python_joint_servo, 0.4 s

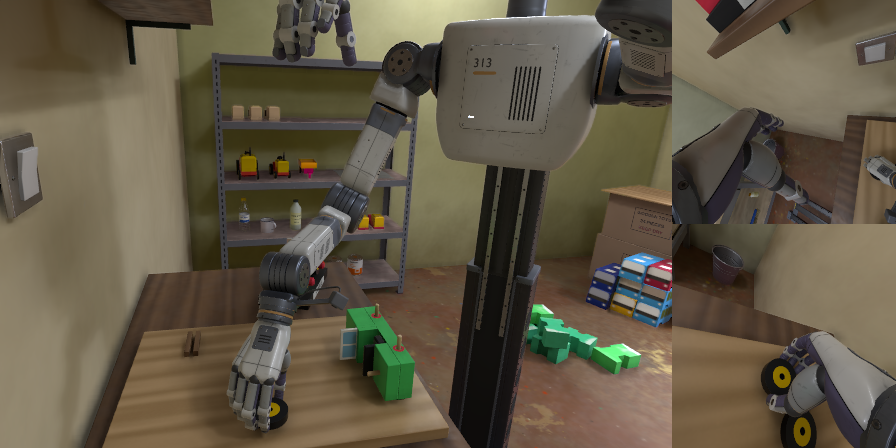R joints 15 17 -20 77 23 -49 -4, 579 -195 846, 1 0 -100, 95 31 0, 53, tips 16 13 125, 21 81 126, 3 80 126, -12 74 122, -28 76 109. L joints 101 1 -71 70 59 -97 63, 620 -81 1386, 0 0 -100, -100 0 0, 96, tips 15 12 123, 21 -106 124, 4 -106 125, -13 -107 122, -28 -104 102. Torso joints 890. Base. Camera 1033 210 1351, -80 -51 -30, -55 84 3
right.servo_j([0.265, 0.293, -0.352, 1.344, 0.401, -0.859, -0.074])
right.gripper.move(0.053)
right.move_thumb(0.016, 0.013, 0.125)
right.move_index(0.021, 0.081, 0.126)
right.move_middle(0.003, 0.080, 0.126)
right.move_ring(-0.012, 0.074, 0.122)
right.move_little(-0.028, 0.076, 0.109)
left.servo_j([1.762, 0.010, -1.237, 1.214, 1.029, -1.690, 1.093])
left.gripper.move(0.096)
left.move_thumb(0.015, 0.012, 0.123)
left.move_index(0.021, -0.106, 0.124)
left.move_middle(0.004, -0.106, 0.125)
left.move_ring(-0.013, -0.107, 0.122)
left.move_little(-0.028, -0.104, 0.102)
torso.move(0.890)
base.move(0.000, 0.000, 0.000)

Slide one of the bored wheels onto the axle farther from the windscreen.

right.servo_j([0.160, 0.320, -0.375, 1.659, 0.361, -1.042, -0.010])
right.gripper.move(0.038)
right.move_thumb(0.016, 0.029, 0.123)
right.move_index(0.020, 0.070, 0.125)
right.move_middle(0.004, 0.073, 0.124)
right.move_ring(-0.012, 0.073, 0.122)
